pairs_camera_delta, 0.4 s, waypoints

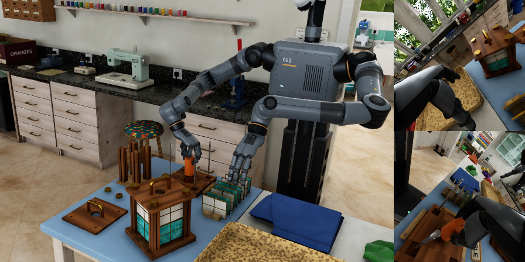R -28 118 1599, -4 92 38, 80 26 -54, 35, tips 17 20 123, 26 70 124, 6 71 125, -14 43 56. L 148 138 1251, -3 93 37, 53 -30 79, 96, tips 17 13 122, 29 -106 123, 6 -107 125, -18 -107 121. Base. Camera 824, 3 -93 -37

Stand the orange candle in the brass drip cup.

R: position x=+1 y=+3 z=+1 rotation rx=-2.3 ry=-0.2 rz=+0.2 grip=-15 thumb thumb_x=+1 thumb_y=+13 thumb_z=-2 index index_x=+0 index_y=-5 index_z=-1 middle middle_x=+0 middle_y=-8 middle_z=-2 ring ring_x=+0 ring_y=+0 ring_z=+0 | L: position x=+0 y=+0 z=+0
